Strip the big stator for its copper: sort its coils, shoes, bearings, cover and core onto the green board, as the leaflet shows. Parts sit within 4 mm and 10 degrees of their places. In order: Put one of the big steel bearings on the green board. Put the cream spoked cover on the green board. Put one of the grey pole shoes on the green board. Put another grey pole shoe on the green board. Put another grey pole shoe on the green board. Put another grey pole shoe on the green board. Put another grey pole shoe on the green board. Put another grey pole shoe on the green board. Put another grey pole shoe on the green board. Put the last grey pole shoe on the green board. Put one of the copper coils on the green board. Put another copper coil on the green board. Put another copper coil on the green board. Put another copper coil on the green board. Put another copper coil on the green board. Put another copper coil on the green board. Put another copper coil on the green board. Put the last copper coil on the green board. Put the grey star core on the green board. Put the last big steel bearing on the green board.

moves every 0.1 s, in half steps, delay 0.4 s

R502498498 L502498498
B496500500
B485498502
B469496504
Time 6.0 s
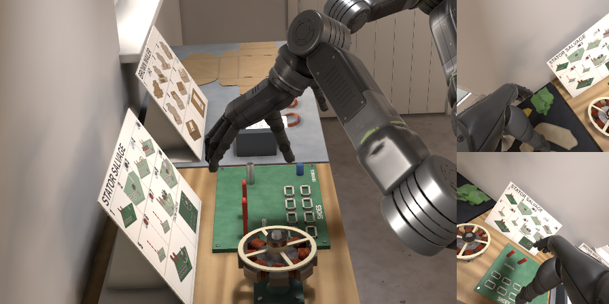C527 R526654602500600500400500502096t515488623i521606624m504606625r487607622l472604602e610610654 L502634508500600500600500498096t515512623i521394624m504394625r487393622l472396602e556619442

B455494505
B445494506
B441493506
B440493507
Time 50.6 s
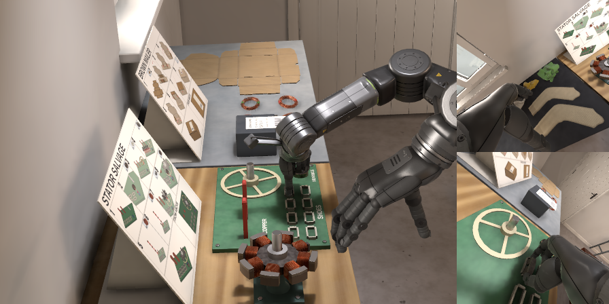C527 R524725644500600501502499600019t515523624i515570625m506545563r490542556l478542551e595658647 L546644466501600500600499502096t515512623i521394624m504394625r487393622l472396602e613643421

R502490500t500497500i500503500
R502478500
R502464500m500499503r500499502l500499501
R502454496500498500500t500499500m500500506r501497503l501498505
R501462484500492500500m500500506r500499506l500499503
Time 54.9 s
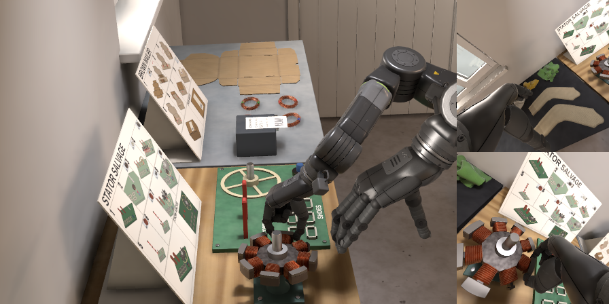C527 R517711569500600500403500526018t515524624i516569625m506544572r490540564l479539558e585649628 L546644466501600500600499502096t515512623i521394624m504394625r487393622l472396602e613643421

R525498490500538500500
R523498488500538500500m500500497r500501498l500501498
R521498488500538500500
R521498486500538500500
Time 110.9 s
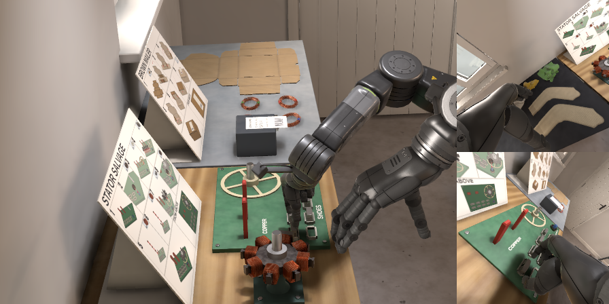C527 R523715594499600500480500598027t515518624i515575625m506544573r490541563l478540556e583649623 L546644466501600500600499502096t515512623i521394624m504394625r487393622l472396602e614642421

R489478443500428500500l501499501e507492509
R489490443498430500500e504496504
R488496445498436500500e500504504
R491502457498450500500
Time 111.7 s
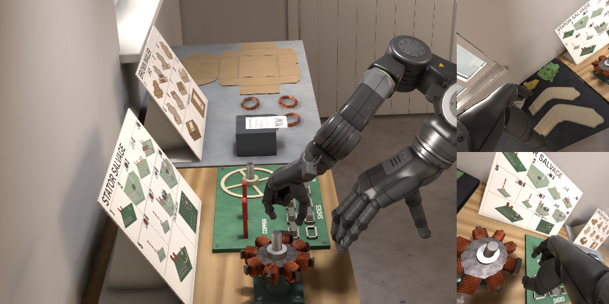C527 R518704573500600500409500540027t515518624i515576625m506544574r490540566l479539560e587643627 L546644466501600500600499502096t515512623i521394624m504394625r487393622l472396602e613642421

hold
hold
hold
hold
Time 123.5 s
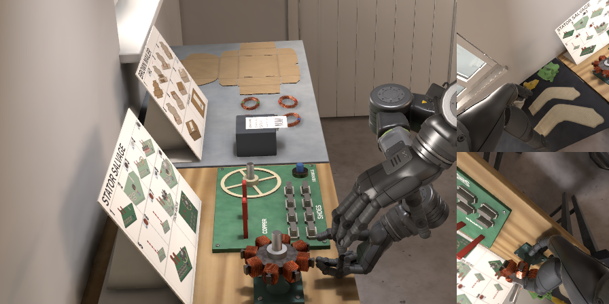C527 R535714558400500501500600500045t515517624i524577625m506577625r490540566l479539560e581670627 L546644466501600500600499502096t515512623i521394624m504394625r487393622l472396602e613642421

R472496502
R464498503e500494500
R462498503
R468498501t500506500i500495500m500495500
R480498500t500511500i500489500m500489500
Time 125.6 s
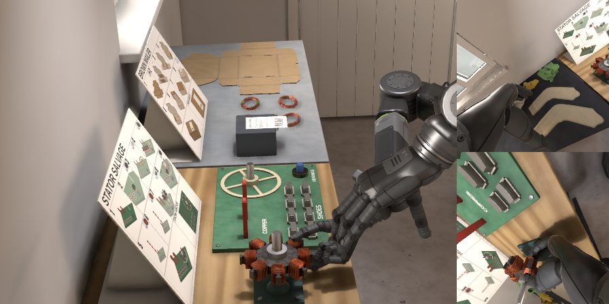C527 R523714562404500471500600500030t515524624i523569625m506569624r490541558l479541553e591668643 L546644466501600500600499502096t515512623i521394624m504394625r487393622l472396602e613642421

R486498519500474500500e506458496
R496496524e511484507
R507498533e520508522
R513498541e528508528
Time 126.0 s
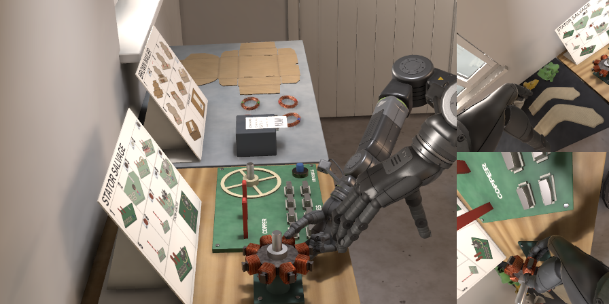C527 R519714565421500439500600500030t514524624i523569625m506569624r490542557l478542551e598662651 L546644466501600500600499502096t515512623i521394624m504394625r487393622l472396602e613642421

R515498543e530510528
R513498539e528514526
R510498531e524512522
R504496522504500500500e515508513
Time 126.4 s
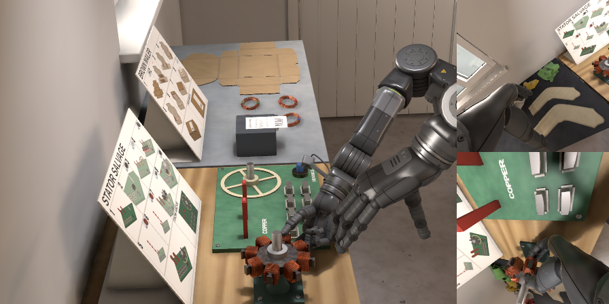C527 R518714568428500431501600500030t514525624i523569625m505569624r490542556l478542551e601657653 L546644466501600500600499502096t515512623i521394624m504394625r487393622l472396602e614642421

R496484520516498499500e508494505
R492480521530496496500e495478492
R482466523549492494500e482454474
R472460522563490491500e470434453
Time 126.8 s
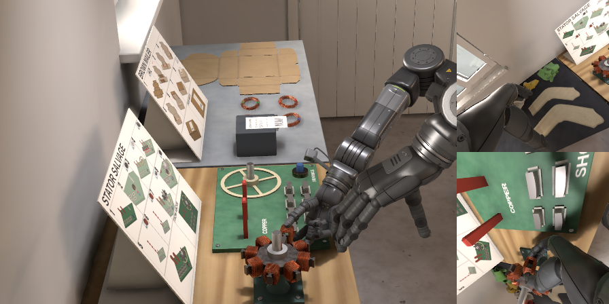C527 R520714576428501431501600500030t515525624i523570625m505570624r490542556l478542551e607660658 L546644466501600500600499502096t515512623i521394624m504394625r487393622l472396602e613642421

R466450519569490489500
R466452519573492490500
R467456517573492490500
R463456517575492490500e451456416
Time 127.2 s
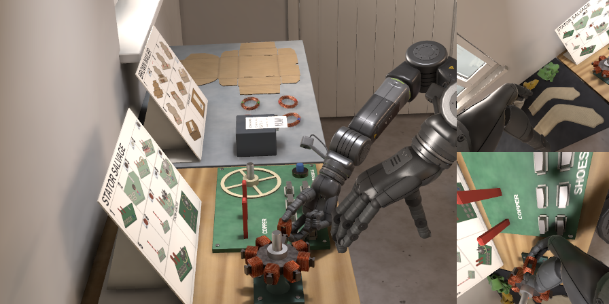C527 R518712580430515430503598518030t515526624i523570625m505570624r490542556l478542551e607656657 L546644466501600500600499502096t515512623i521394624m504394625r487393622l472396602e613643421

R465458517573492488500e453462410
R464462519575492488500e454470404
R466468521573490490500e455482408
R466480525573490492500e459496414
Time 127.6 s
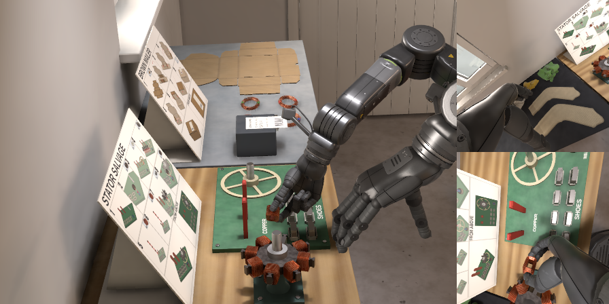C527 R512705585437550441506579560030t515526624i523570625m505570624r490542556l478542551e599643645 L546644466501600500600499502096t515512623i521394624m504394625r487393622l472396602e614642421

R467494533567492491500e460516429
R467502537559494493500e463528441
R473506534543496495500e471532464
R480504526524498498500t502518495i499490497r500501500e483522481
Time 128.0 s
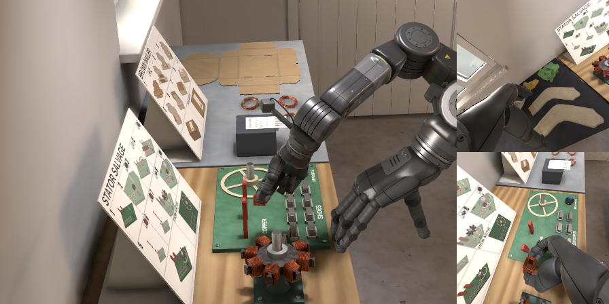C527 R506699589445577468506542591030t515526624i523570625m505570624r490542556l478542551e591637629 L546644466501600500600499502096t515512623i521394624m504394625r487393622l472396602e613642421

R491498517510498501500e493510493
Re496506498
R502498502
hold
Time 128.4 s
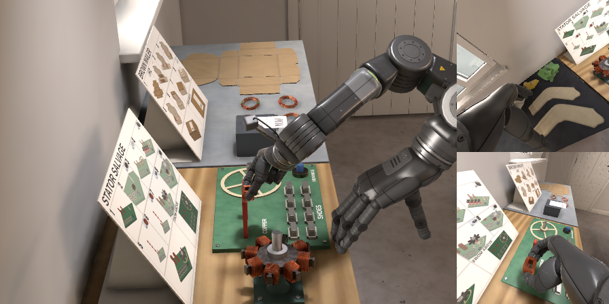C527 R499700596451587497502504600030t515526624i523570625m505570624r490542556l478542551e585640618 L545644466501600500600499502096t515512623i521394624m504394625r487393622l472396602e613643421

hold
hold
R502500498502502500500
R502504498502502498500
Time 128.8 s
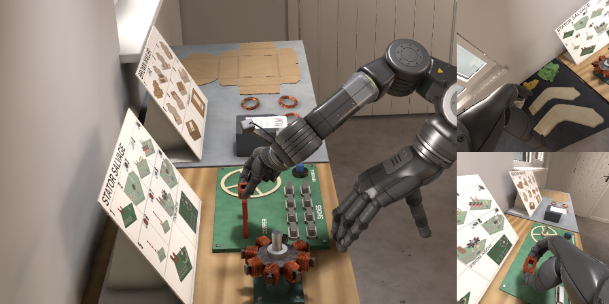C527 R498700599451587501501500600030t515526624i523570625m505570624r490543556l478542551e584641618 L546644466501600500600499502096t515512623i521394624m504394625r487393622l472396602e614642421

R500510498
R500514500
R502520502
R504528502
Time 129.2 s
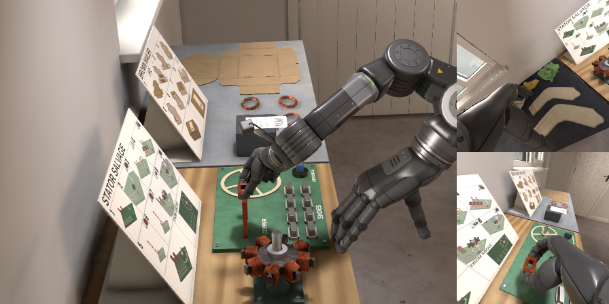C527 R498700599451587501502500600030t515526624i523570625m505570624r490543556l478542551e584641617 L546644466501600500600499502096t515512623i521394624m504394625r487393622l472396602e614642421

R504546502
R502562500e484544501
R502572502e484554505
R502574502e484556503
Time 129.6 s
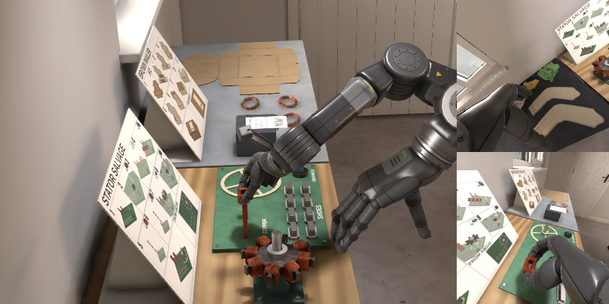C527 R498703598451587502502499600030t515525624i523570625m506570624r490543556l478542551e583643616 L546644466501600500600499502096t515512623i521394624m504394625r487393622l472396602e614642421

R502562502
R504554500t502513497i499493499m500495499
R502538500t501505499i500498500m500498500
R502520500t500499500i500501500m500501500
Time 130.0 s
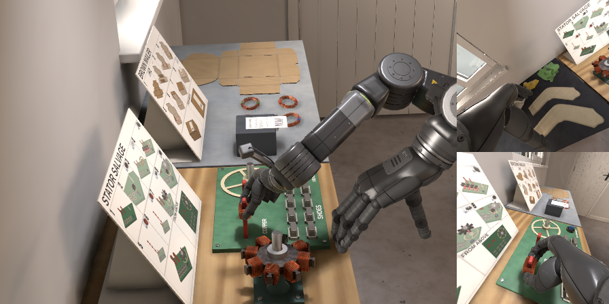C527 R498715598452588502502499600030t515526624i523570625m506570624r490543556l478542551e581650617 L546644466501600500600499502096t515512623i521394624m504394625r487393622l472396602e613643421

Rt500499500i500501500
Rt500498500i500502500m500502500
Rt500498500i500502500m500503500
Rt500496500i500504500m500505500
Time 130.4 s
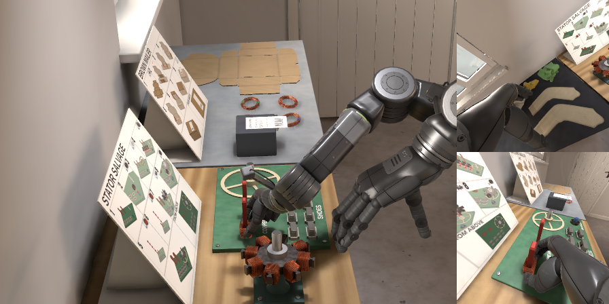C527 R498725598451587502502499600031t515525624i523571625m506570625r490543556l478542551e579657616 L546644466501600500600499502096t515512623i521394624m504394625r487393622l472396602e614642421

Ri500502500m500505500
Rm500505500
hold
R508492503
R518484501m499502501
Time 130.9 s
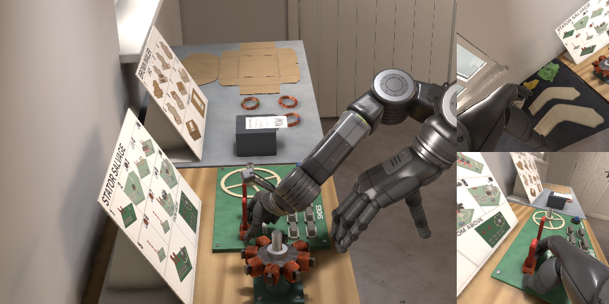C527 R498726598451587502502499600037t515522624i523574625m506573624r490543556l478542551e579657616 L546644466501600500600499502096t515512623i521394624m504394625r487393622l472396602e614642421

R532470501t500499500m500500501r500499501l500499501
R544462498498502500500t500498500i500501500m500499501r500500503
R541466495492506505500m501498500r500499504l501498505
R533476491483510511500t500498500m501499500r500497504l501499504
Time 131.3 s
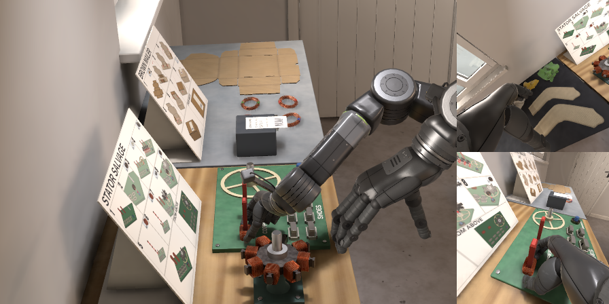C527 R498726598452587502502499600042t515520624i523575625m506577624r490543556l478542551e579657617 L546644466501600500600499502096t515512623i521394624m504394625r487393622l472396602e614642421

R535478485468518520500r500498506
R546472476456526527500i500501500l501498503
R559468469447532534500l501499503
R561472463443534536500r500500502
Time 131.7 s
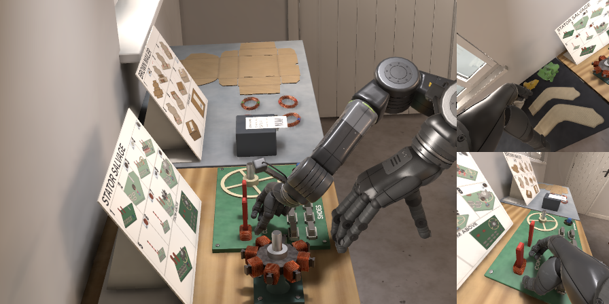C527 R505720597450587501503501600043t514518624i523576625m506577625r490542559l478540552e582652621 L546644466501600500600499502096t515512623i521394624m504394625r487393622l472396602e614642421

R562482457441534535500
R560494453441534535500r500500501l500500501e519512538
R562502449441534535500l500500501
R562502447441536535500
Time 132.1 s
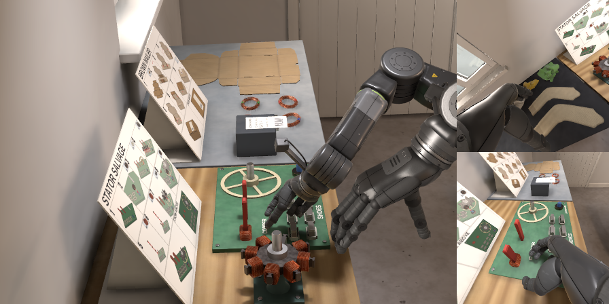C527 R512715593436576489516528595045t514517624i523577625m506577625r490540564l479538557e586650630 L546644466501600500600499502096t515512623i521394624m504394625r487393622l472396602e614642421

R563502445441536535500
R559502445441534537500
R553506442441534537500
R545508439441534537500
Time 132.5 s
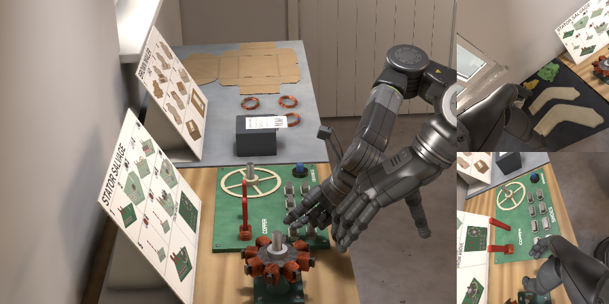C527 R523713583417552481524565572045t514517624i523577625m506577625r490540566l479539559e590652638 L546644466501600500600499502096t515512623i521394624m504394625r487393622l472396602e614642421

R525508434445532534500e465548455
R508510430451528530500e461546441
R497508440466520521500
R495506457481512511500
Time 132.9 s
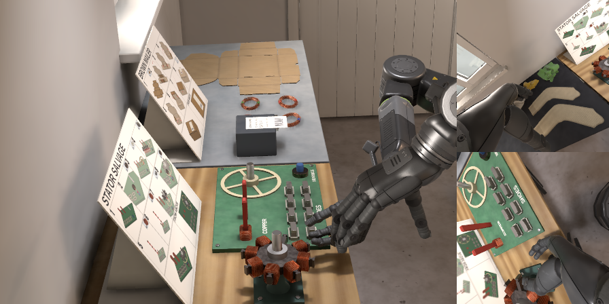C527 R533712574405527485519589541045t514517624i523577625m506577625r490540566l479539559e589659639 L546644466501600500600499502096t515512623i521394624m504394625r487393622l472396602e614642421

R498500478
R499498492498500502500
hold
hold
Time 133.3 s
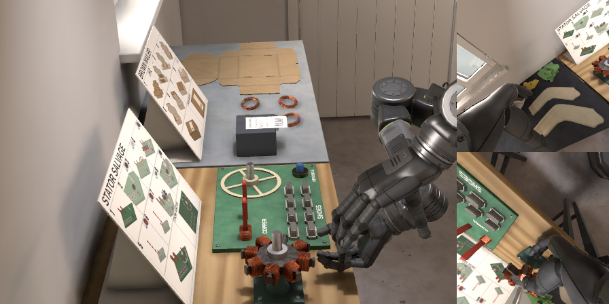C527 R536714561400502502502600503045t514517624i523577625m506577625r490540566l479539559e582668629 L546644466501600500600499502096t515512623i521394624m504394625r487393622l472396602e613642421

hold
hold
R498498504
R492498503500498500500
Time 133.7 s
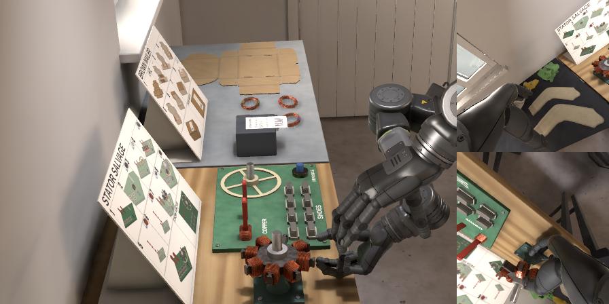C527 R535714558400500503500600500045t514517624i523577625m506577625r490540566l479539559e581670626 L546644466501600500600499502096t515512623i521394624m504394625r487393622l472396602e613642421

R480496504
R467496505500498500500
R461498505
R463498505t501503500i500497500m500497500
R474498502t501508500i500492500m500492500
